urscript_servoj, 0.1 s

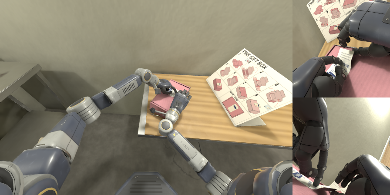R joints 50 15 -88 93 -83 -73 89, 550 -211 878, 73 -49 -47, 39 -26 88, 16, tips 19 30 125, 22 61 126, 4 61 126, -13 62 122, -28 64 110. L joints 3 67 -68 55 79 -51 -27, 589 -125 844, 6 -15 -99, -38 91 -16, 0, tips 33 -78 94, 33 -114 119, 5 -40 64, -10 -38 59, -22 -37 55. Torso joints 507. Base. Head 0 49. Camera 111 0 1365, 66 0 -75, 0 -100 0
servoj([0.8679, 0.2699, -1.5330, 1.6285, -1.4455, -1.2694, 1.5515]) # right
rq_move(214) # right
set_thumb([0.019, 0.030, 0.125]) # right
set_index([0.022, 0.061, 0.126]) # right
set_middle([0.004, 0.061, 0.126]) # right
set_ring([-0.013, 0.062, 0.122]) # right
set_little([-0.028, 0.064, 0.110]) # right
servoj([0.0560, 1.1747, -1.1946, 0.9588, 1.3785, -0.8826, -0.4778]) # left
rq_move(255) # left
set_thumb([0.033, -0.078, 0.094]) # left
set_index([0.033, -0.114, 0.119]) # left
set_middle([0.005, -0.040, 0.064]) # left
set_ring([-0.010, -0.038, 0.059]) # left
set_little([-0.022, -0.037, 0.055]) # left
set_torso([0.507])
set_base([0.000, 0.000, 0.0000])
set_head([-0.0008, 0.8515])

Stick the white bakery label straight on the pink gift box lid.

servoj([0.9717, 0.2395, -1.6066, 1.6550, -1.4735, -1.2431, 1.5473]) # right
rq_move(221) # right
set_thumb([0.014, 0.033, 0.124]) # right
set_little([-0.027, 0.063, 0.110]) # right
servoj([0.0460, 1.1810, -1.2033, 0.9455, 1.3720, -0.8944, -0.4733]) # left
set_index([0.032, -0.110, 0.122]) # left
set_middle([0.005, -0.040, 0.063]) # left
set_little([-0.021, -0.037, 0.055]) # left
set_base([0.000, 0.000, 0.0003])
